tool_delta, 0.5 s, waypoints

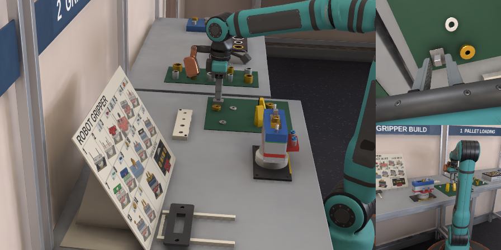R 123 760 1825, 0 100 0, -11 0 -99, 25. Camera 798, 1 43 90, 100 -3 0

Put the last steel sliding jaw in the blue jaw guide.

R500500508500500499475
